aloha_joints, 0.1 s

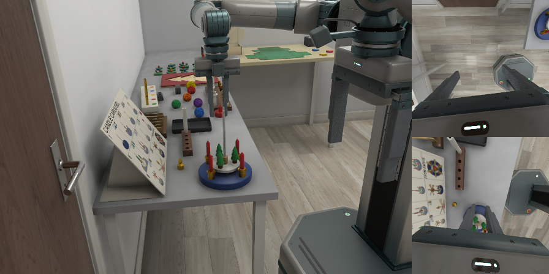R joints 95 28 -91 114 -86 90 5, 522 -75 160, 0 0 -100, -99 16 0, 29. L joints 105 80 -84 125 105 -106 48, 414 441 260, 0 0 -100, 0 -100 0, 128. Torso joints 582. Base. Camera 766 892 541, -18 -89 -42, -97 22 -4
[1.841, 1.399, -1.457, 2.189, 1.835, -1.848, 0.830, 1.00, 1.650, 0.483, -1.581, 1.986, -1.498, 1.569, 0.090, 0.23, 0.582, 0.000, 0.000, 0.000]

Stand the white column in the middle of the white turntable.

[1.840, 1.399, -1.458, 2.189, 1.834, -1.848, 0.830, 1.00, 1.641, 0.604, -1.579, 1.938, -1.507, 1.583, -0.086, 0.23, 0.582, 0.000, 0.000, 0.000]
